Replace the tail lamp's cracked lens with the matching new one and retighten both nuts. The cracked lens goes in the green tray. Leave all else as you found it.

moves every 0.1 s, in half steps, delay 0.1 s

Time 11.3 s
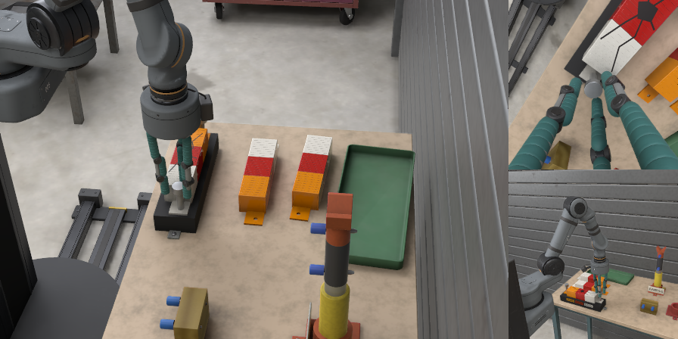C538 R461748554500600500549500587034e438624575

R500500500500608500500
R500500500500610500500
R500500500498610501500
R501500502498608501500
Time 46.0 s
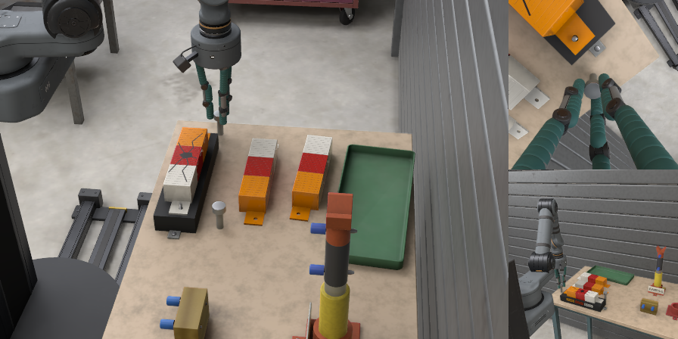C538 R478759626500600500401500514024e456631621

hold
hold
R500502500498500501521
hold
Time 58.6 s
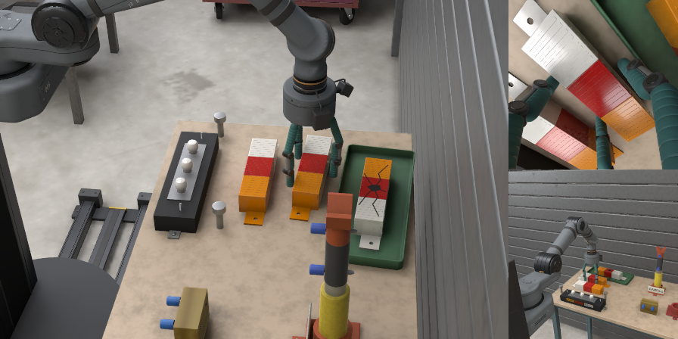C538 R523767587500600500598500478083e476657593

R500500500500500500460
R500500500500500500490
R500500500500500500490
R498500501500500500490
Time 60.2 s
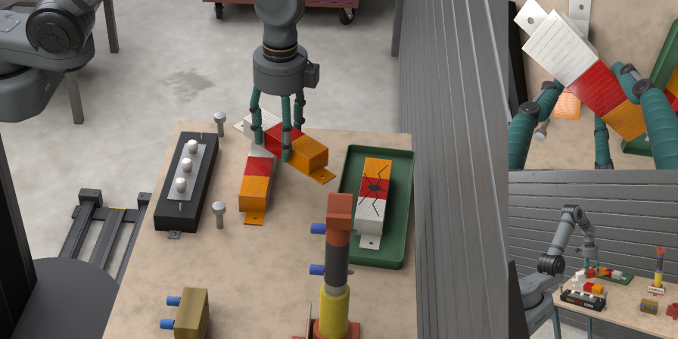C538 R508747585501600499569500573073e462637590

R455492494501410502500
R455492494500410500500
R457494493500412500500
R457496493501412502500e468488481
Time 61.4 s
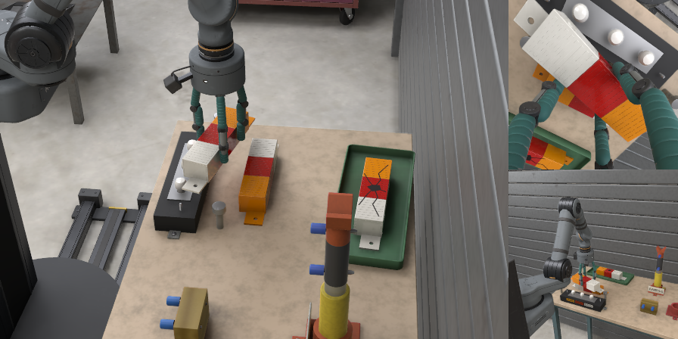C538 R479745581501600499405501530073e440626582

R486500497500472500500
hold
R498500501499498503500
hold
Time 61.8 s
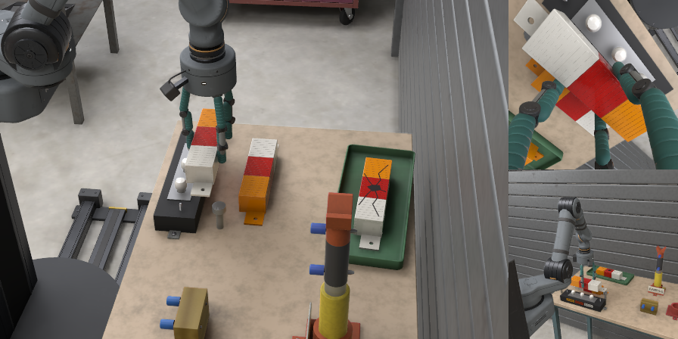C538 R477745580501600500401501513073e439625582

hold
hold
R488500501
R473502504501500497500
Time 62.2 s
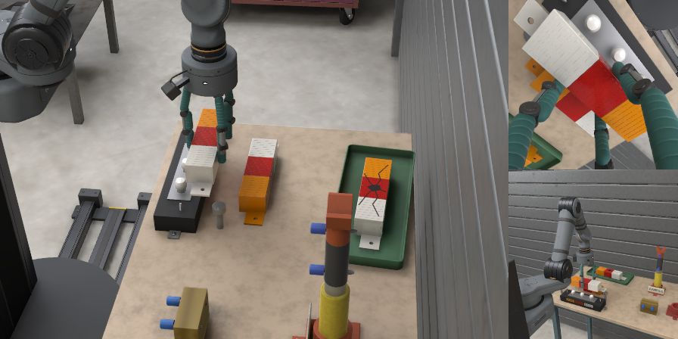C538 R477745580500600499401500513073e440626582

R454506507
R444510506
R460518505
R482524502
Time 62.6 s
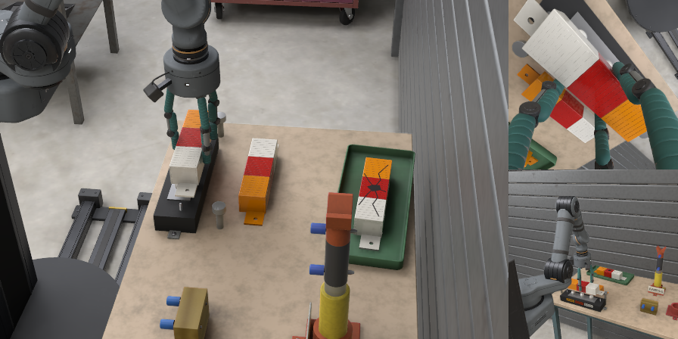C538 R468746581502600499401502513073e435623582

R494528502
R498526501
R500522500
R500518500
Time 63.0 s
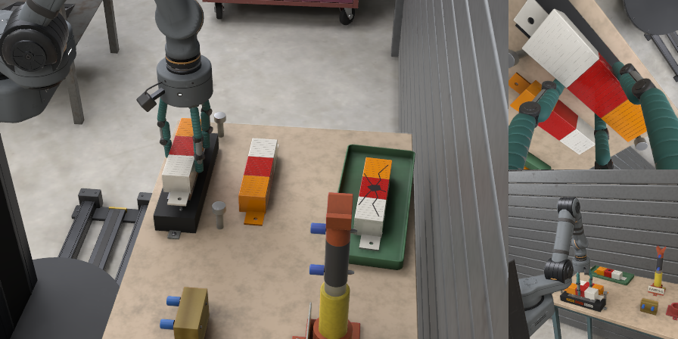C538 R465752582501600500401501513073e438626582

R500510500
hold
hold
R500506500
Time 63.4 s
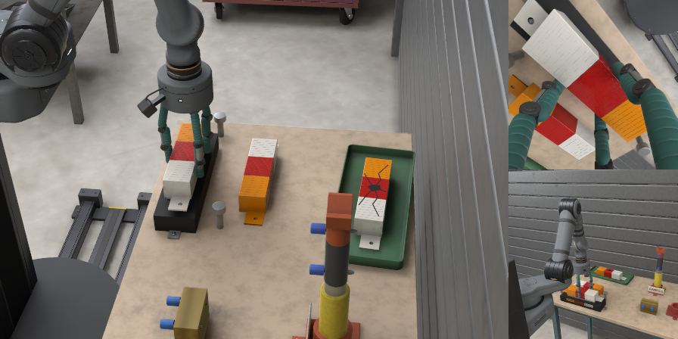C538 R465754582501600500401501513073e441627582

R500512500
R500514500
R500512500
R500508500
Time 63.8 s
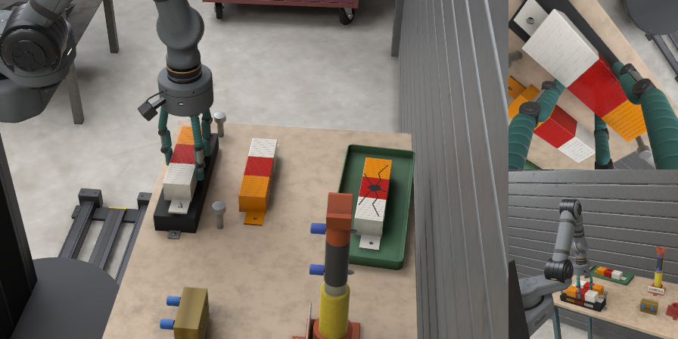C538 R466757582501600500401501513073e442628582

hold
hold
R500504500502500499513
hold
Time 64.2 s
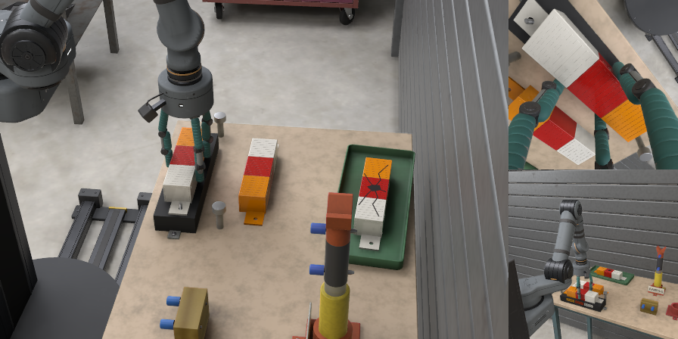C538 R465757582500600500401500513074e443629582

hold
R500498500499500498500
hold
hold
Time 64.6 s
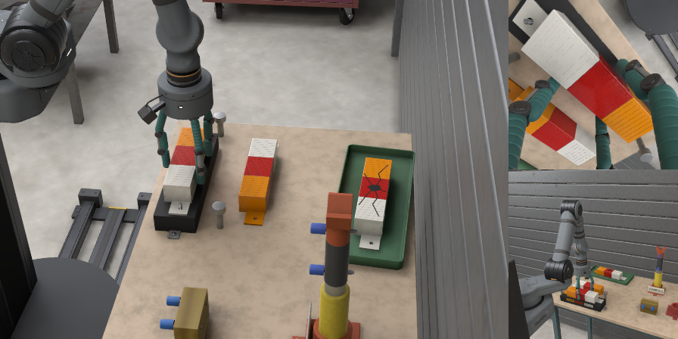C538 R465758582501600500401501513086e443629582

R500492500
R500478500
R500466500
R501460497
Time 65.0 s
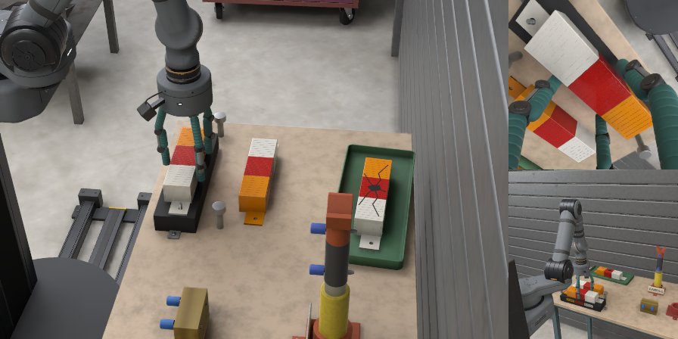C538 R465755582501600500401501513086e441627582

R509468484500492500460
R517482462501480502500
R528496435501468502500
R539504411500456500500
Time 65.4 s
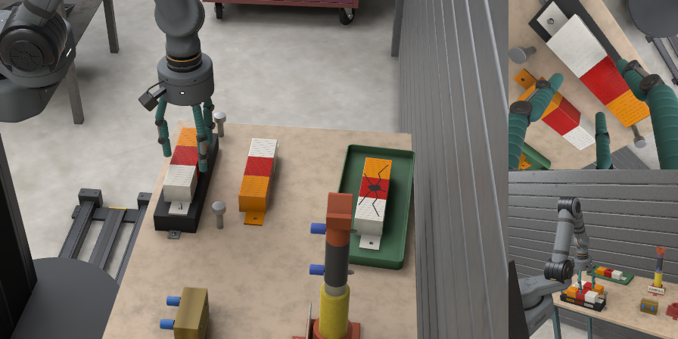C538 R467748578501600500400501506082e436624579

R543508403498450501500
R540510410498452501500
R534508429500462500500
R522506451499474498500
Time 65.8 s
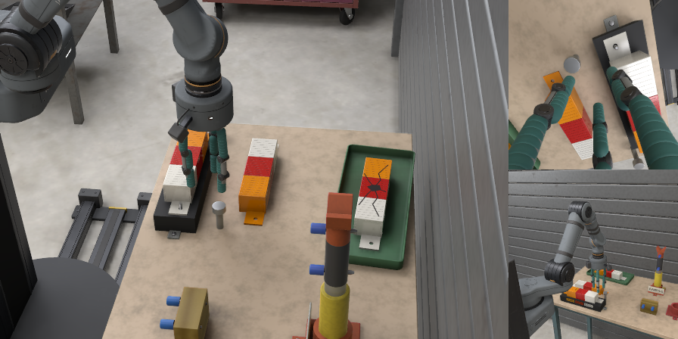C538 R476750558499600500404500471049e440630568

R514504474499486498500
hold
R501500497
hold
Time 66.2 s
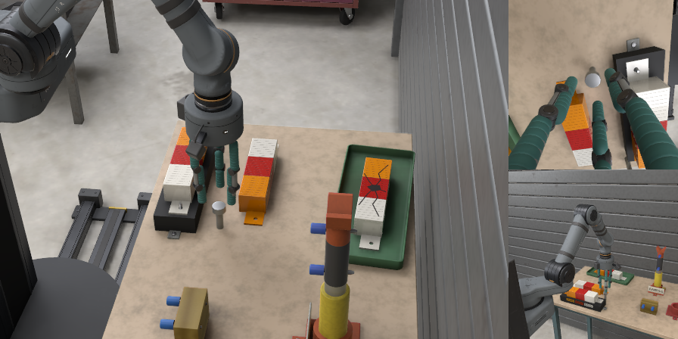C538 R479751551499600501409500460046e442633563

R500500500
R501504502
R500512500
R500524500
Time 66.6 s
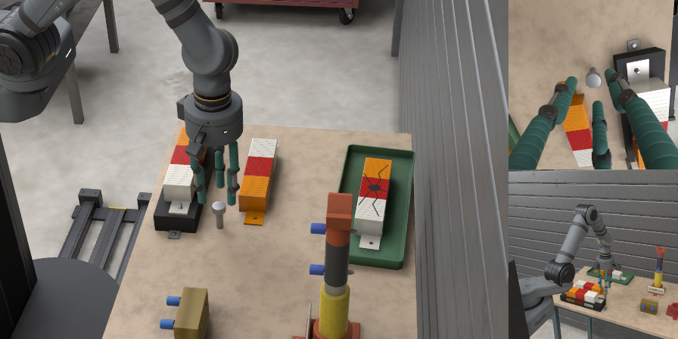C538 R479751551500600500408500460046e442633563

R500534500
R500534500
R500526500
R500516500
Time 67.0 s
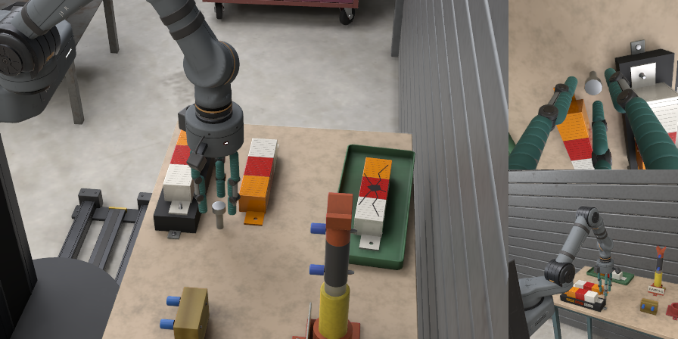C538 R479757551500600500408500460046e446637562

hold
hold
hold
R499500498500500500468
hold
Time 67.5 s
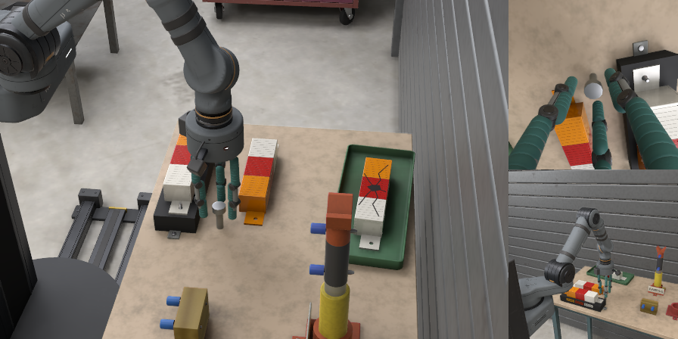C538 R479759551500600500408500460046e446638562

R500500500
hold
hold
hold
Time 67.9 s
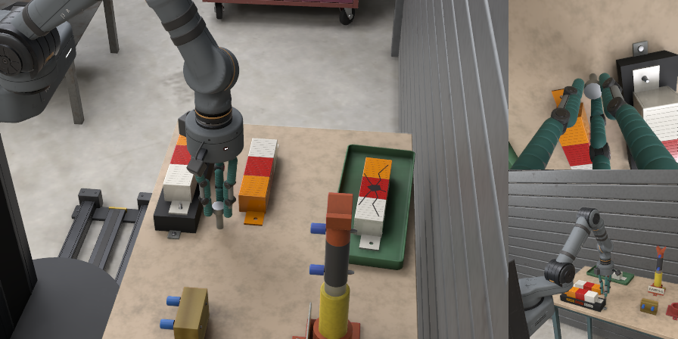C538 R479759551500600500408500460026e446638562

hold
hold
R500492500
R497478499500498500500
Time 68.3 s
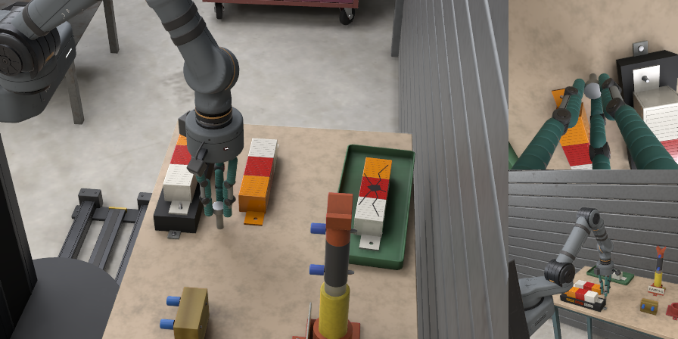C538 R479759551500600500408500460025e446638562

R482460502500488500500
R458444506500474500500
R441438509500464500500
R429442509501458502500
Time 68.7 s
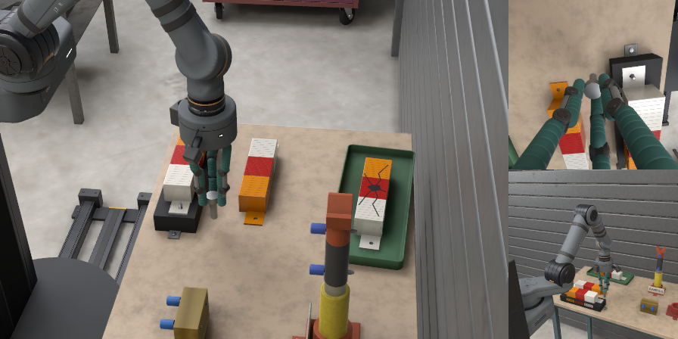C538 R475751552500600500413500451024e439632563

R438456508501464502500
R458474506501474502500
R478488503501486502500
R491496501501494502500
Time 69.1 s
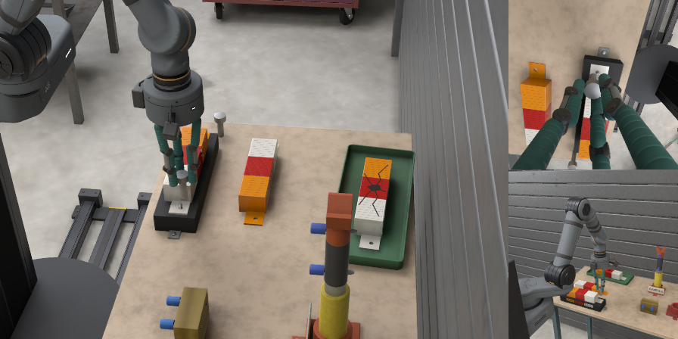C538 R462741553501600500429500430024e425623565

hold
hold
R501508502500496500500
R501516502500492500500
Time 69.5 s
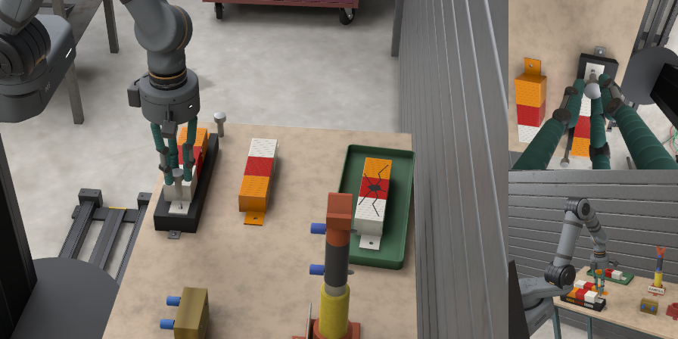C538 R461741553500600500431500428024e425623565

R500522500500492500500
R500522500500494500500
R500518500
R500514500
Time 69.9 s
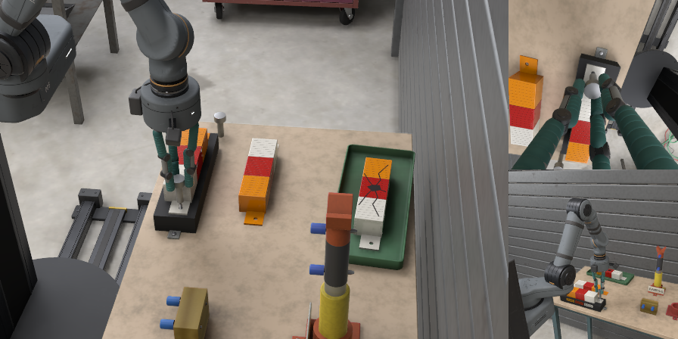C538 R461746554500600500435500424024e428625564

R500508500
hold
hold
R500506500
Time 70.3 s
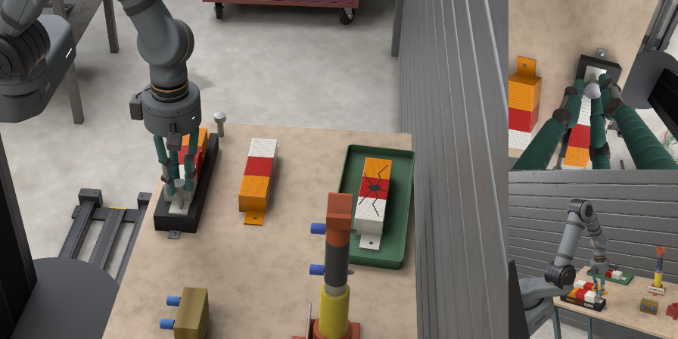C538 R461747554500600500435500424024e428626564

R500514500500502500500
R500510500500516500500
R500504500500536500500
R500504500500568500500
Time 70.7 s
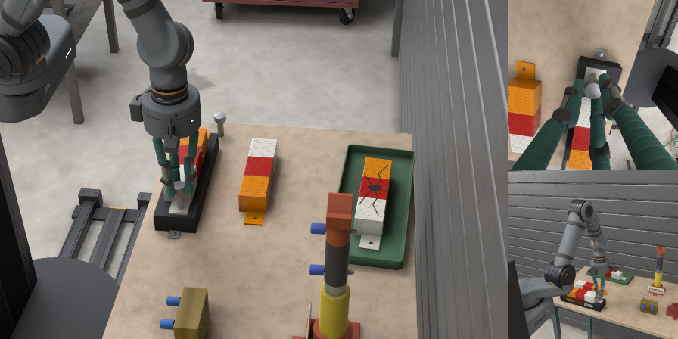C538 R461749554500600500428500430024e429626564

R500504500500596500500
R500504500500608500500
R500504500498610501500
R500504500498610501500
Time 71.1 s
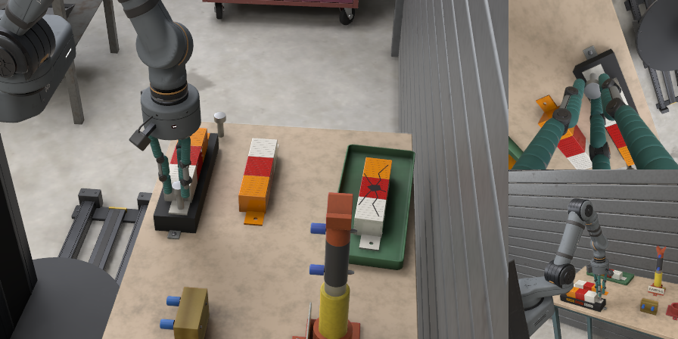C538 R461749554500600500400500494024e430626564

R500504500500610500500
R500504500500610500500
R500504500501610502500
R500504500501612502500
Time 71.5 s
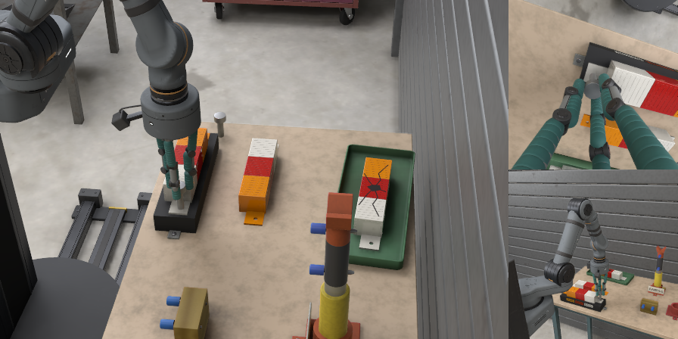C538 R461749554500600500428500569024e432625565

R500504500501612502500
R500504500501610502500
R500504500501610502500
R500504500501610502500
